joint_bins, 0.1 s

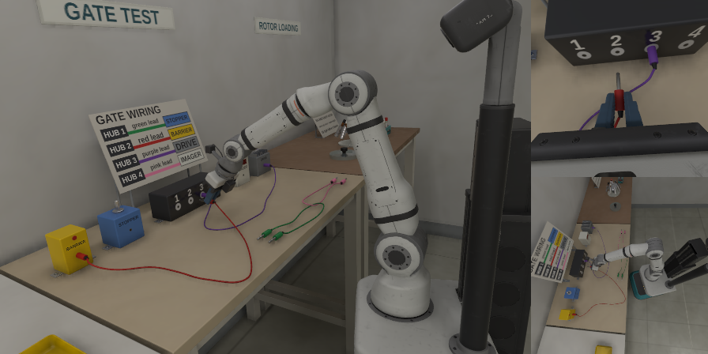R joints 14 12 108 -6 23 9, 636 -156 59, 58 -19 -79, -31 -95 0, 13. Torso joints 292. Base. Camera 144 885 463, 26 -92 -29, -96 -25 -8

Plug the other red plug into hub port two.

128 131 125 130 128 125 0 128 128 128 128
